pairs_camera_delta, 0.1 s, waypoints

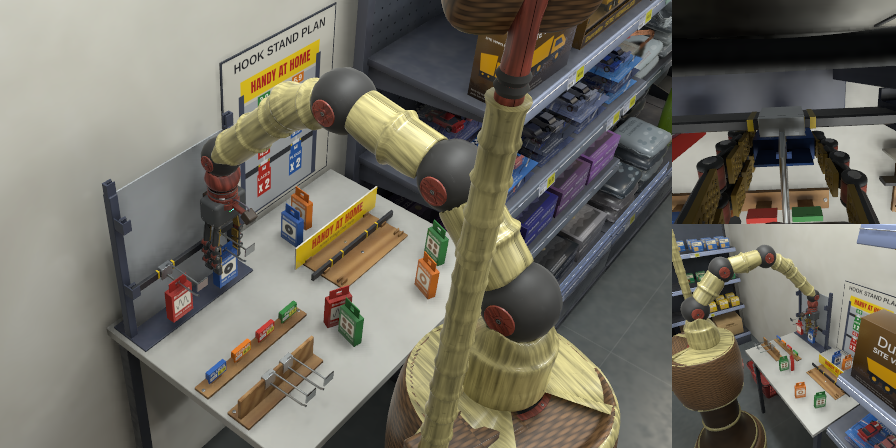R -248 71 1901, -6 75 66, 63 -48 61, 57. Camera 1447, 6 -75 -66

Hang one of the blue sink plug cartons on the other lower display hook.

position x=+0 y=+0 z=+0 rotation rx=+0.0 ry=+0.3 rz=-0.2 grip=+14
